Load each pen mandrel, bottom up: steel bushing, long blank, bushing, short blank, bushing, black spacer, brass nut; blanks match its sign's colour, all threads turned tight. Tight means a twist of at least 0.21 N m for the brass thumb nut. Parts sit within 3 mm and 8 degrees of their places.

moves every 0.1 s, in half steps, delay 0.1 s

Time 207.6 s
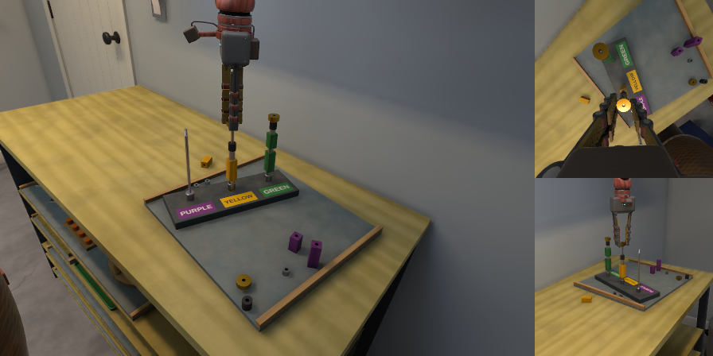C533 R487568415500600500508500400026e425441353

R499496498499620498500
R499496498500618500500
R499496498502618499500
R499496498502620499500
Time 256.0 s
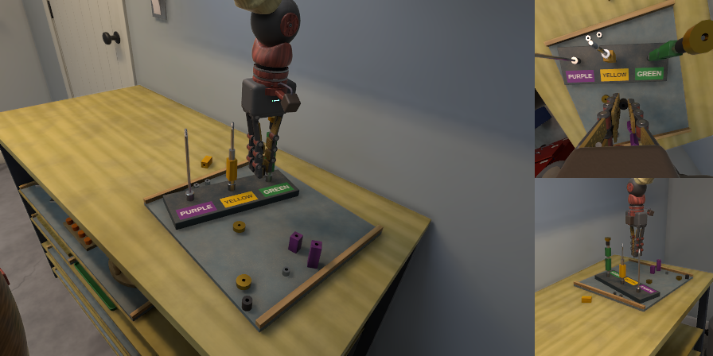C533 R506588397499600500586500550015e439450350

R520586475
R511578483
R506570490
R502554495
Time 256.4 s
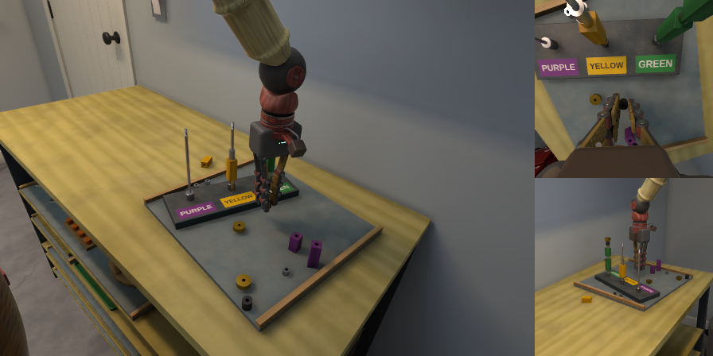C533 R510606393500600500586500550015e448461351

R498540497
R499524498
R496514497502500499511
R497504499
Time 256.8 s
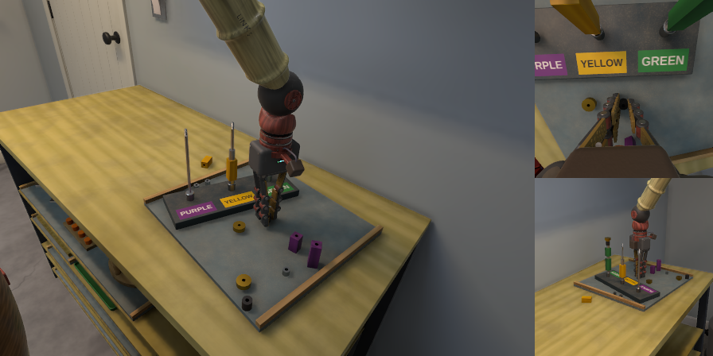C533 R511614393500600500586500550015e451467353

hold
hold
hold
hold
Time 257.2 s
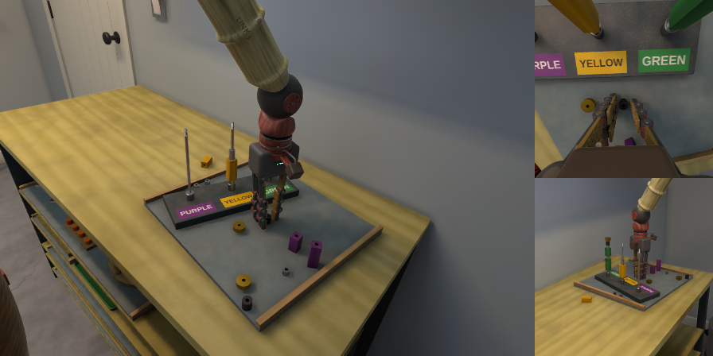C533 R510615393500600501586499550026e451468353

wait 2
R497478499
R496456500
R489428509
R473414517498500501496
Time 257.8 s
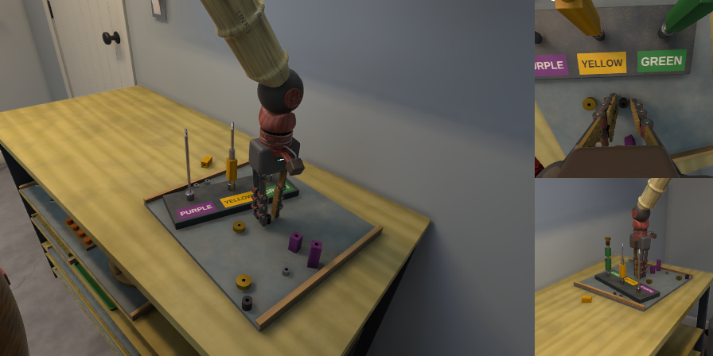C533 R510611393500600501586499550026e450465352

R457406530
R444408540
R439412543
R444418543498500501500
